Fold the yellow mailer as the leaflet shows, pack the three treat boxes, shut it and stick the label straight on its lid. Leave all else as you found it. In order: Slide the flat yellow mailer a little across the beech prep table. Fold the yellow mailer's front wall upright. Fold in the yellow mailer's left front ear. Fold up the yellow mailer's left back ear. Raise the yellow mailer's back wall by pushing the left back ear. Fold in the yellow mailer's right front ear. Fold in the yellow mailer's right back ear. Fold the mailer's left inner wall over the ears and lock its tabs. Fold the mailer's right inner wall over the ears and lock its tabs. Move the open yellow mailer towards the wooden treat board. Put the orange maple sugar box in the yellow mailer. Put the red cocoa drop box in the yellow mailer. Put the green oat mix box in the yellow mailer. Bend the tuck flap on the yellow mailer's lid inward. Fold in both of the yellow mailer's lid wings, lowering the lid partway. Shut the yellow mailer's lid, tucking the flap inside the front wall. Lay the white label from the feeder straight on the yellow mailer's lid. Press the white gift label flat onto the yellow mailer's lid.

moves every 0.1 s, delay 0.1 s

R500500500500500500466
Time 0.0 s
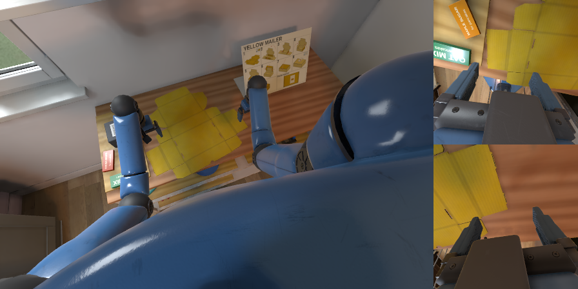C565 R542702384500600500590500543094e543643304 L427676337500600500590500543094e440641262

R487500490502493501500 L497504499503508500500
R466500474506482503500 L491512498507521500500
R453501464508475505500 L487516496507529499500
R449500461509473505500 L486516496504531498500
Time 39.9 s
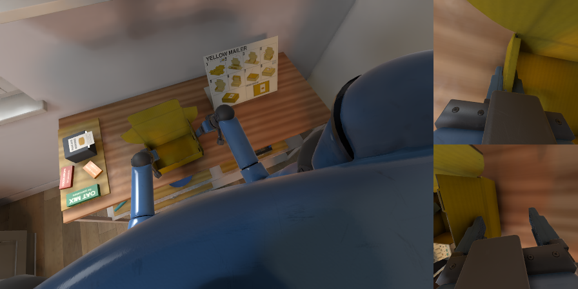C565 R486696358470593522586517547088e541649276 L416718333480589542590499544014e445649232

R498491501508504491500
hold
hold
hold
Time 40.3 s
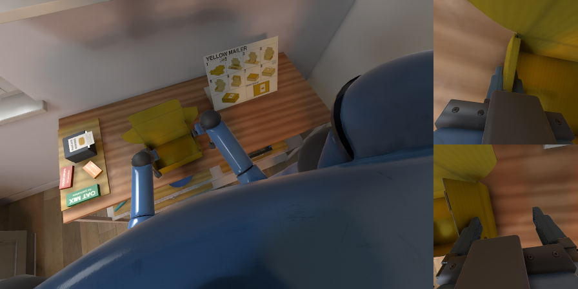C565 R485692358484593534590500543094e541650274 L416718333480589542590500544014e445649232

hold
hold
R500499499
hold
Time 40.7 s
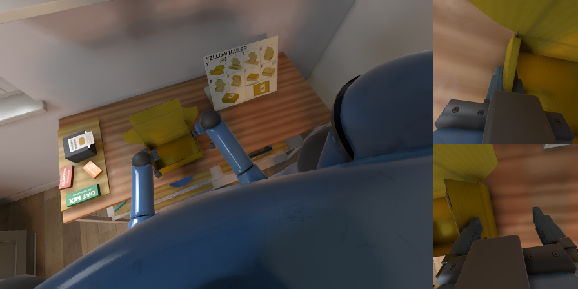C565 R486692358484593534590500543094e542650274 L416718333480589542590500544014e445649232

hold
R497500500
R481504498501500501500
R465508496503500502500
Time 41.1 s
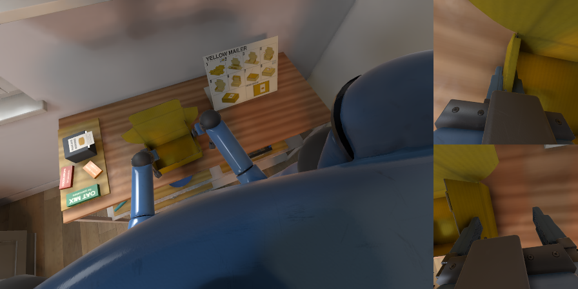C565 R484692357484593534590500543094e541650274 L416718333480589542590500544014e445649232

R466514495504499502500
R476519493504500502500
R488522494504500503500
R496524497504500503500
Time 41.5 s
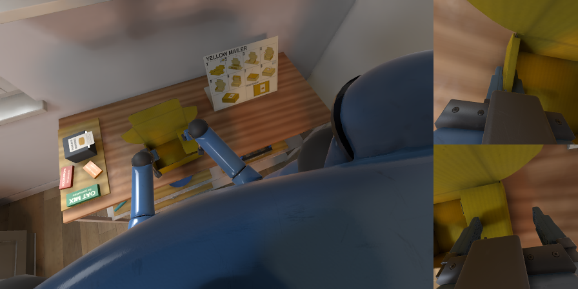C565 R472699355481590539590500544094e539649275 L416719333480589541590500544014e445649232

R500525500
R499526503500500499460
R498530509499502495460
R498531512498503492460
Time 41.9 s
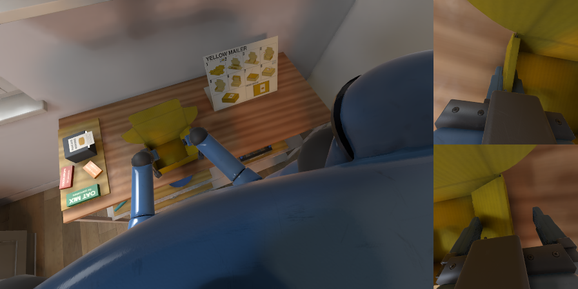C565 R471712356483589541591498542089e537649277 L416719333480589542590500544014e445649233

R498520509499502494460
R500506504500501498460
R501500501500500500460
R501499500500500500460
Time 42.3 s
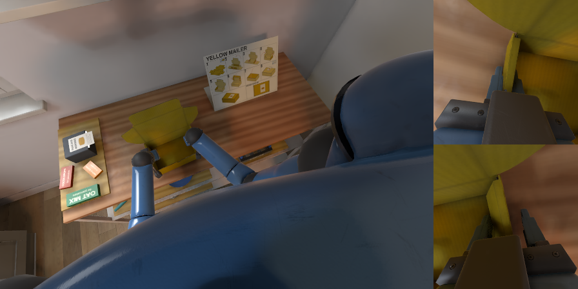C565 R470718358487591540591494541045e534649280 L416718333480589542590500544014e445649232

R502499500500500500463
R503500501 L498501499501500501500
R500501501502499501500
R495498503504498504500
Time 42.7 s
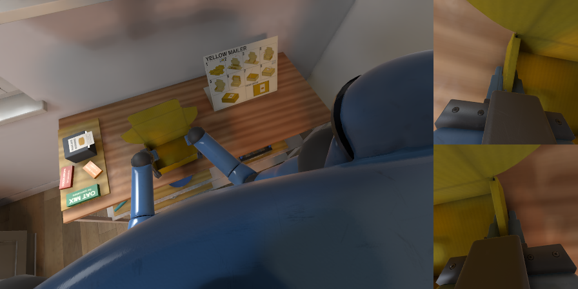C565 R470717358484591539590498543013e534649280 L416718333480589542590500544014e444649233

R495496503504499504500
hold
L501503501
hold
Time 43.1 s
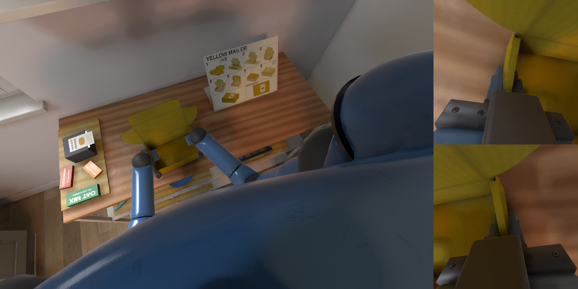C565 R470717359481589540590499544013e536649279 L416718333479588543590500544014e445649232

hold
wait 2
R497502501502500502507
R497506501
R497509500
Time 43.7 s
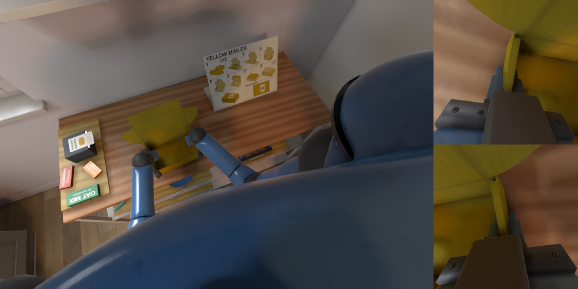C565 R470717359480589540590500544013e536649279 L416718333479588542590500544014e445649232

R497512500
R498516500
R499518499500501501507
hold
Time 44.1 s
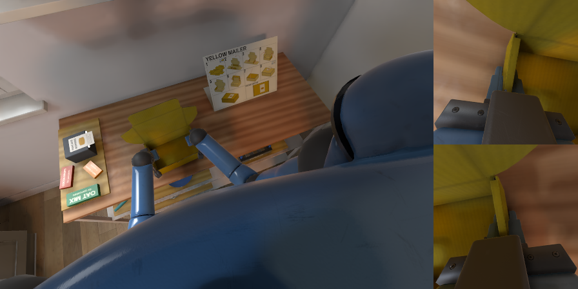C565 R469719360479588542590500544014e535649280 L415719334479589541589500545014e444649234

R499515499
hold
hold
R499496499501501500490 L501490502501501500490
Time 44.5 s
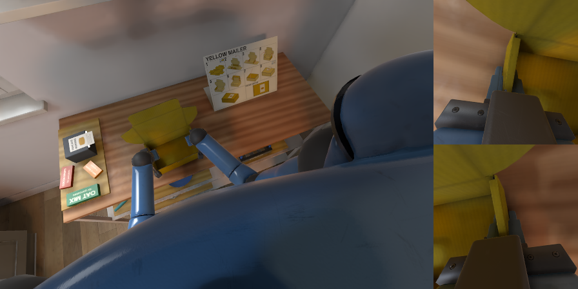C565 R469719360479589541590500544014e535649280 L415719334479589541589500545014e444649234

R499477502 L502478505
R502462517501502501500 L505467521501502500500
R508458530500503501500 L510462536500504500500
R510458536500504501500 L512460543500504500500
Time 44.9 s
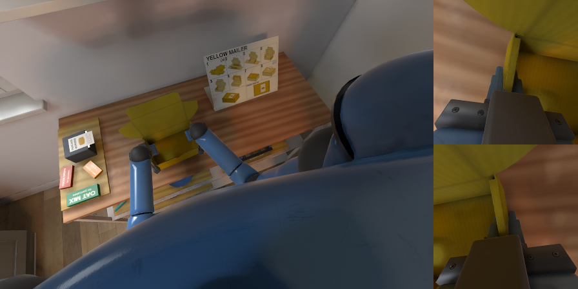C565 R472708364481589542591500542013e536649279 L417708339480588543590500543013e445649234

R510459538500504501500 L512460546500504500500
R510459538500504501500 L512460546500504500500
R510458538500504500500 L512460546500504500500
R510458537500504500500 L512460545500504500500
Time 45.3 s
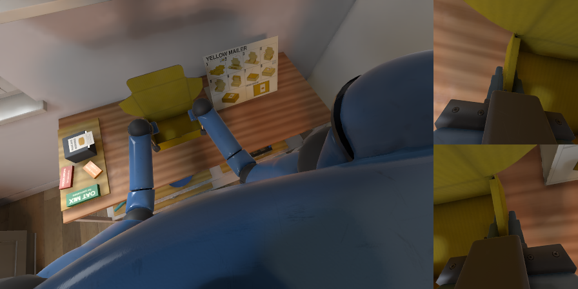C565 R477689382483589543593499537013e531646290 L421689360482588544593500537013e443644256

R509461534501504501500 L511462541500504500500
R505475521 L508476526
R500490507
R498496500 L503498501
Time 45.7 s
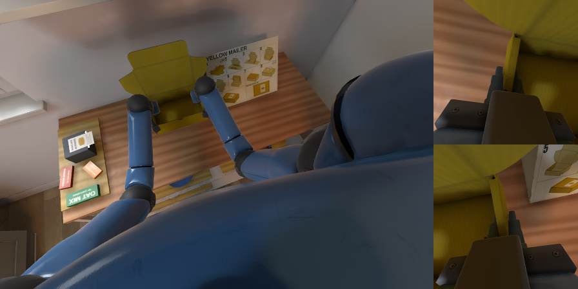C565 R480679392485589543594500534013e528644298 L424679372483588544594500534013e442638267

L502498499
hold
B499505501
B496515502
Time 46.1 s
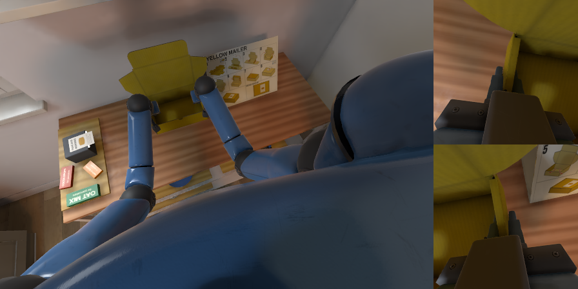C565 R480679392485589544594500534013e528644298 L423678372483588545594500534013e442638267

B493526504
B491535506
B489542507
B487546508
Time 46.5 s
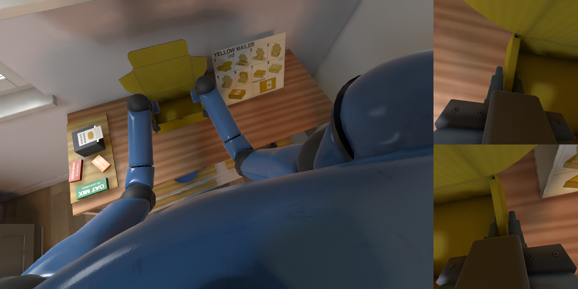C565 R480679391484589543594500534013e529644299 L423678372483588544594501534013e443638268

B487548508
B487548508
B488546507
B489542507
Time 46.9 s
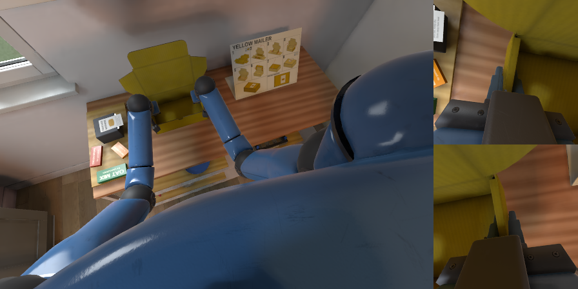C565 R481678392485589544594499534013e531644300 L424678372484588545594500534013e445638269

B491536506
B492528505
B495518503
B498508501
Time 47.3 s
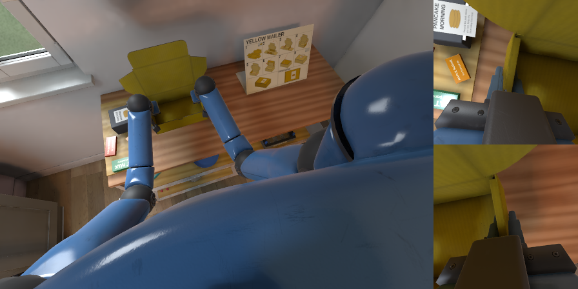C565 R481678392485589544594499534013e531644300 L424678372484588545594500534013e444638269

hold
hold
hold
hold
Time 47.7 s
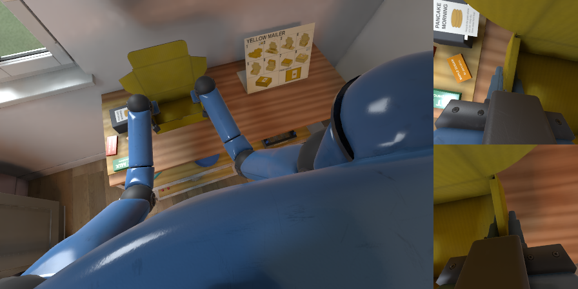C565 R480679392485589544594500534013e527644297 L423678372483588544594500534013e441638266

hold
hold
hold
hold
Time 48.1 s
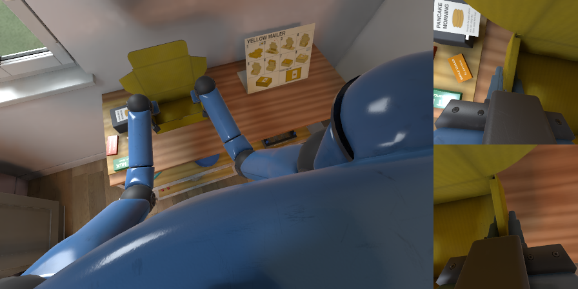C565 R481678392485589544594499534013e529644299 L424678372484588545594500534013e443638268

hold
hold
R497501499 L502502500
R497506499e500509500 L502508500e500509500
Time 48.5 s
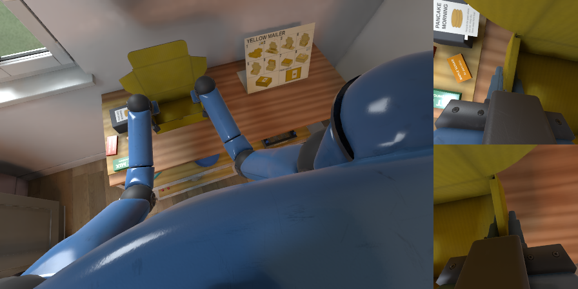C565 R480679392485589544594499534013e528644298 L424679372483588545594500534013e442638267

R498513499e499517500 L502515500e500517500
R498519500e500521500 L502521500e500521500
R498524501e500521499 L502525501e501521500
R498524500e500521499 L503525501e501521500
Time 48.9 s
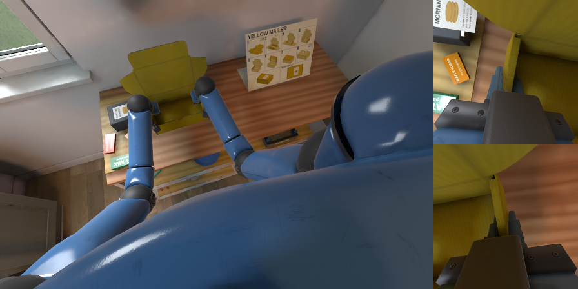C565 R480680392485589544594499534013e528643298 L424679372484588545594500534013e442637267

R498519499e500520500 L503520500e501520500
R498516499e500520500 L502518499e500520500
R498518499e500520500 L502519499e500520500
R498518500e500520500 L502519500e500520500
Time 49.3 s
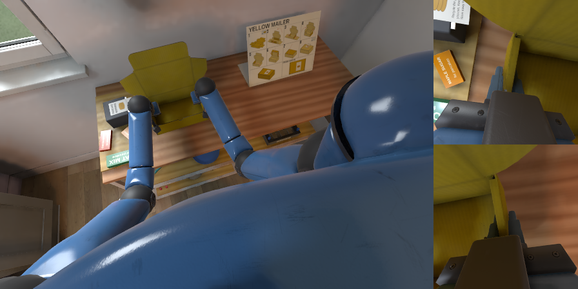C565 R480680392485589544594499534013e528643298 L424680372484588545594500534013e442637267

R498518500e500520500 L503519501e500520501
R498518500e500520500 L503519501e500520501
R498517499e500520500 L503519500e500520500
R498515499e499520501 L502516500e500520501
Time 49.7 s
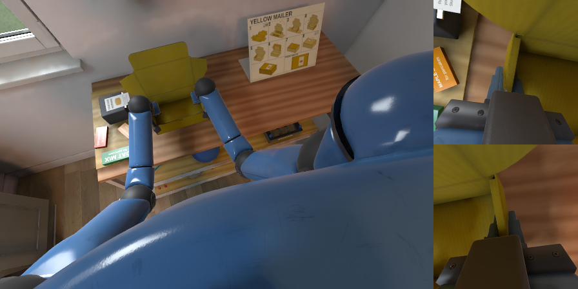C565 R480680392485589544594499534013e528643298 L424680372484588545594500534013e442637267

R498510499e499518501 L502511500e500518501
L502504500
R498498500
hold
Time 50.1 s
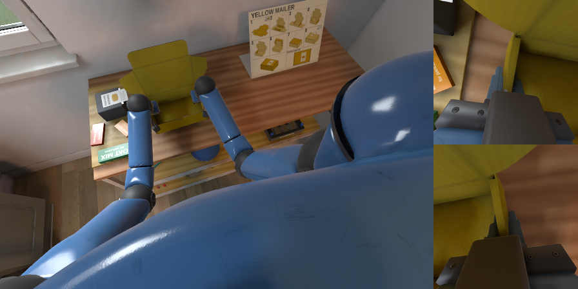C565 R481678392485589544594499534013e528644298 L424678372484588545594500534013e442639267

hold
hold
R499509501500500501500 L504511500
R500519502 L505520501500500500500
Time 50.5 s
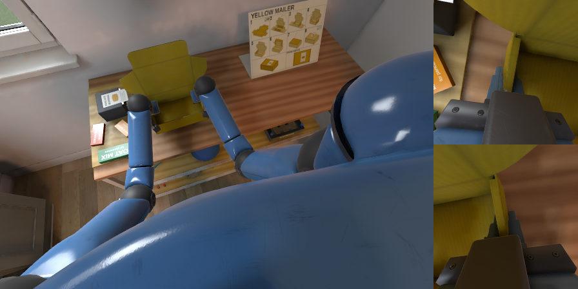C565 R480679392485589544594499534013e528644298 L424679372483588545594500534013e442638267

R499517501 L504518501
R498510500 L503511500
R498506500 L502508500
R498505499 L503507500
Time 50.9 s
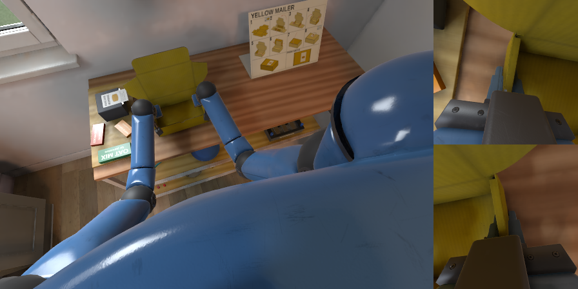C565 R481687393484589544594500535013e529644298 L424687372483588545594500535013e442639267

R498503499
hold
R497500500501500501500 L502503500
hold
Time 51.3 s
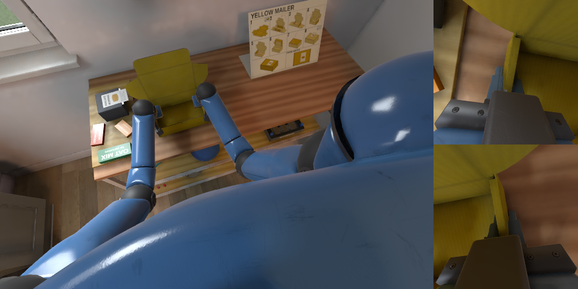C565 R481687392485589543594500534013e529644298 L424687372483588544594501535013e442638267

R497500500501500501521 L502503500501500500521
hold
hold
hold
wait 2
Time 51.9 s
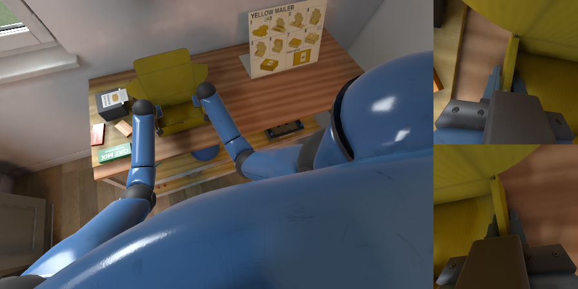C565 R481687393485589543594500534024e528644298 L425687373484589544594500535029e442638268

R499500500 L500502499501500500500
R500497500 L500498499
R500490499 L500491499
R503470493 L502471495
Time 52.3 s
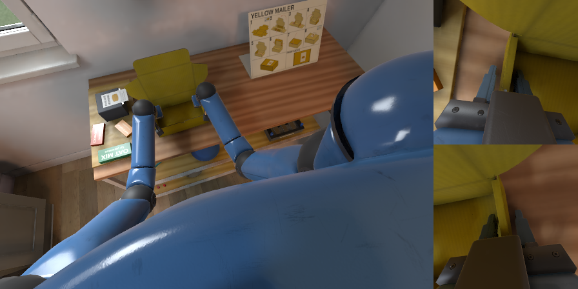C565 R480687392484589543594500534034e529644298 L425687372484589544594500535034e442639267

R507451487500499501500 L504451489500499500538
R512444486498497506500 L503443486498494498500
R517445490495494512500 L497446484495488496500
R525454501491491518500 L478463481492484495500
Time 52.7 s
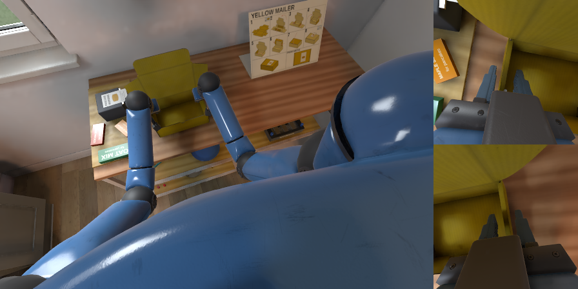C565 R484669388480588542593504536034e530644297 L426669368483589543592499538034e443639267

R533462512488488523500 L458483479491481494500
R539468518488486526500 L449503481491480494500
R539472518489487525500 L448518485491480494500
R526482511494492515500 L450527488492482494500
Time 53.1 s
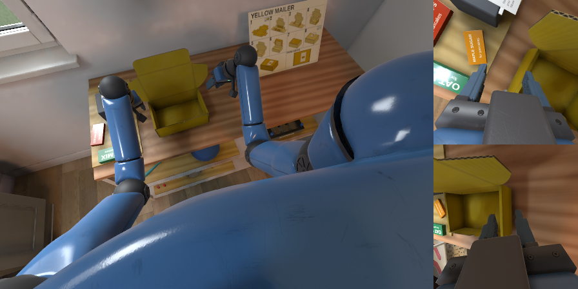C565 R497651392446581522579540547034e539641309 L411660359482595527579498562072e437635271

L456530491493486495500
R499499499500500501500 L473519494496492498500
L490505498499497500500
hold
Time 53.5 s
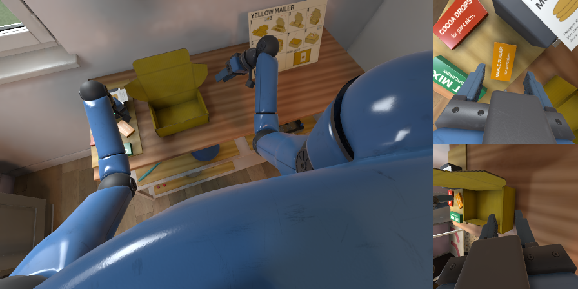C565 R504646395434574514569553550034e544638315 L393671355485598513563500577072e429632275

L502499500
R501500500
hold
L499511500
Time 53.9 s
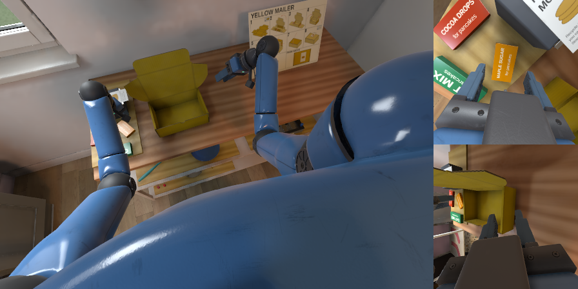C565 R503646395434574514569553550034e543638314 L392671355484598513563500577072e428632274

L498530501500499500500
L498537501
L499529500
L500517500501500500475
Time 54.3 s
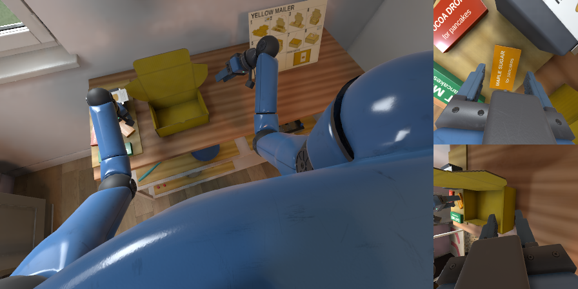C565 R504646395434574514569553550034e544638315 L392683356484598513563500578072e429633273

L500507500
L500502500500500500500
hold
hold
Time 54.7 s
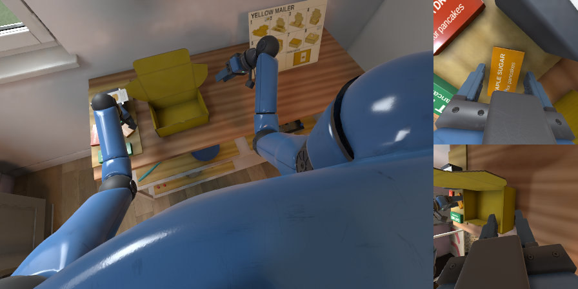C565 R504646395434574514569553550034e544638315 L392687356484598513563500578072e429633273

hold
hold
hold
hold
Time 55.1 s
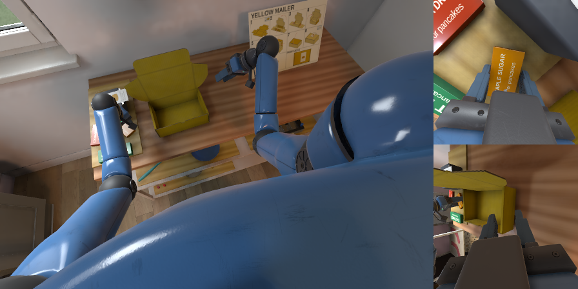C565 R504646395434574514569553550034e544638314 L392687356484598513563500578050e429633273

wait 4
L500499499
hold
hold
hold
L503473499
L510448499
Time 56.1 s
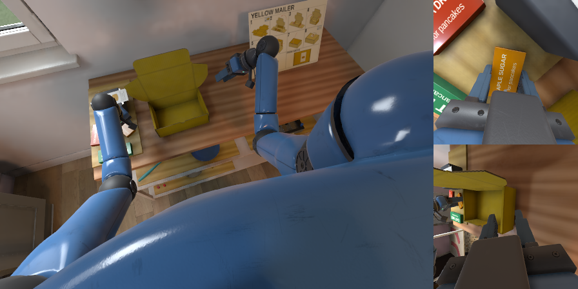C565 R504647394434574514569553550034e544638314 L393682355484598513563500578049e429633273

L525445498
L540454498
L550465502503500501500
L556474508505501501500
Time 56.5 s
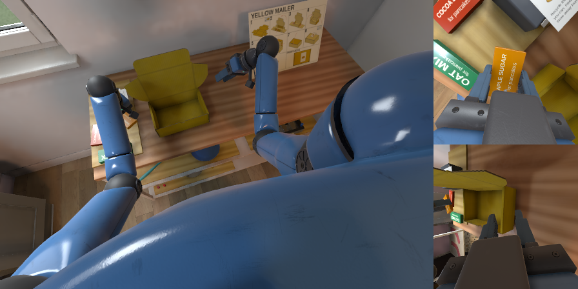C565 R504646395434574514569553550034e544638315 L405663355484598514563499578049e432633274

L558486515501503500500
L558494522497507499500
L558498525497514499500
L559499525498520499500
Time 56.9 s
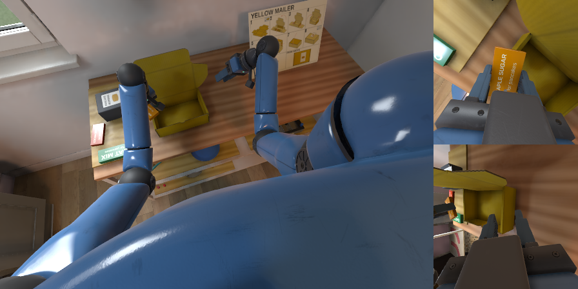C565 R504646395434574514569553550034e544638314 L434658365485598516572499570049e445630281

L559499525499523500500
L558499525500523500500
L558501525500520499500
L555507524500516499500
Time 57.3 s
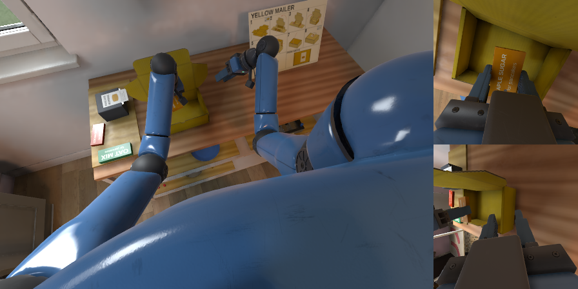C565 R504646395434574514569553550034e544638315 L460658376491598518591500543049e455622289

L540526518501509500500
L523546511
L509555505
L500552501
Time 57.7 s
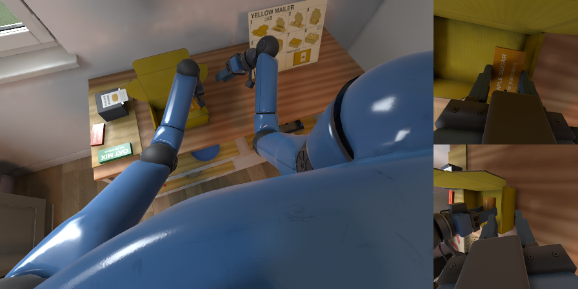C565 R503647394434574514569553550034e543638314 L472675382492598519594500535049e461617292

L498541500502500499500
L498527500504500499506
L499513500503500499500
hold
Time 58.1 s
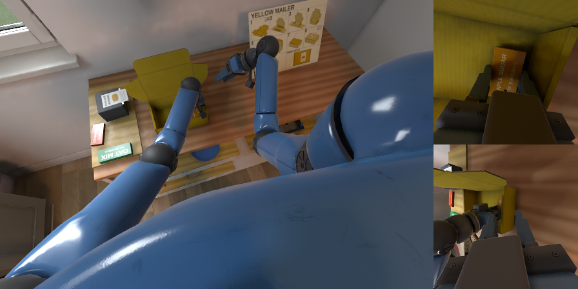C565 R504647394434574514569553550034e544638314 L472688381493597522594498535049e461618291

L499500500
hold
hold
hold
hold
